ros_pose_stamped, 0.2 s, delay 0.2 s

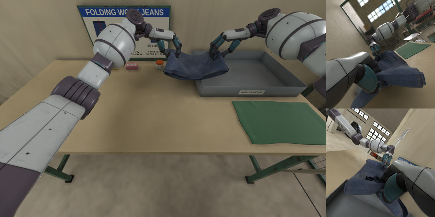R 914 -298 986, 2 40 -92, 4 91 40, 13, tips 22 45 152, 29 78 154, 6 78 154. L 921 -55 983, 1 -41 -91, -3 91 -41, 13, tips 21 -45 152, 30 -78 154, 5 -79 154. Base. Head 0 49. Camera 236 0 1312, 66 0 -75, 0 -100 0
right_pose: {position: {x: 0.9138, y: -0.2984, z: 0.9858}, orientation: {x: 0.023, y: 0.978, z: 0.206, w: 0.004}}
right_gripper: {position: 0.0129}
right_thumb: {thumb_x: 0.0218, thumb_y: 0.0449, thumb_z: 0.1516}
right_index: {index_x: 0.0285, index_y: 0.0781, index_z: 0.1542}
right_middle: {middle_x: 0.0058, middle_y: 0.0785, middle_z: 0.1540}
left_pose: {position: {x: 0.9207, y: -0.0552, z: 0.9830}, orientation: {x: 0.017, y: -0.978, z: 0.210, w: 0.001}}
left_gripper: {position: 0.0126}
left_thumb: {thumb_x: 0.0212, thumb_y: -0.0455, thumb_z: 0.1520}
left_index: {index_x: 0.0298, index_y: -0.0781, index_z: 0.1545}
left_middle: {middle_x: 0.0054, middle_y: -0.0789, middle_z: 0.1544}
base: {forward: 0.0000, left: 0.0000, turn_left: 0.000}
head: {pan: 0.001, tilt: 0.849}

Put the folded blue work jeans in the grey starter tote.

right_pose: {position: {x: 0.9135, y: -0.2987, z: 0.9869}, orientation: {x: 0.024, y: 0.978, z: 0.206, w: 0.004}}
right_gripper: {position: 0.0001}
right_thumb: {thumb_x: 0.0248, thumb_y: 0.0726, thumb_z: 0.1400}
right_index: {index_x: 0.0288, index_y: 0.0563, index_z: 0.1462}
right_middle: {middle_x: 0.0063, middle_y: 0.0681, middle_z: 0.1498}
left_pose: {position: {x: 0.9206, y: -0.0547, z: 0.9844}, orientation: {x: 0.017, y: -0.978, z: 0.209, w: 0.001}}
left_gripper: {position: 0.0003}
left_thumb: {thumb_x: 0.0251, thumb_y: -0.0746, thumb_z: 0.1398}
left_index: {index_x: 0.0291, index_y: -0.0569, index_z: 0.1468}
left_middle: {middle_x: 0.0060, middle_y: -0.0679, middle_z: 0.1499}
base: {forward: 0.0045, left: -0.0659, turn_left: -0.001}
